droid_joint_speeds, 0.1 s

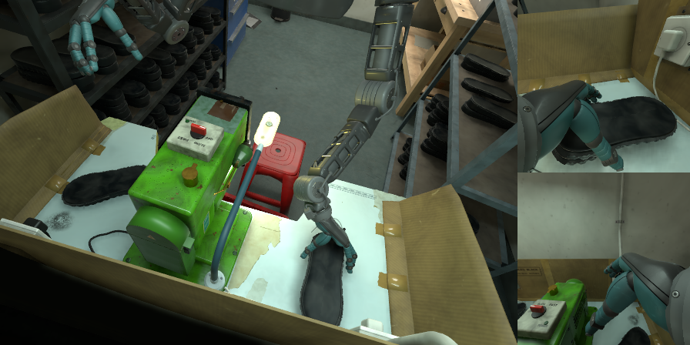R joints -1 26 23 134 49 -77 33, 487 -309 438, 35 53 -77, 93 -26 24, 96, tips 15 -12 123, 21 106 124, 4 106 125, -13 107 122. L joints 25 15 -40 61 -24 -71 144, 629 287 50, 58 0 -82, -1 -100 -1, 96, tips 15 20 119, 21 -113 121, 4 -112 122, -13 -113 118. Torso joints 484. Camera 942 70 796, -60 -5 -80, -24 96 12

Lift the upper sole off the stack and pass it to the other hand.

[0.00, 0.00, 0.00, 0.00, 0.00, 0.00, 0.00, 0.00, 0.000, 0.000, 0.000, 0.000, 0.000, 0.000, 0.000, 0.000, 0.000, 0.000, 0.000, 0.000, 0.00, 0.00, 0.00, -0.02, 0.00, 0.02, 0.01, 0.00, 0.000, 0.000, 0.000, 0.000, 0.063, 0.007, 0.000, 0.051, -0.003, 0.000, 0.043, 0.008, 0.000]
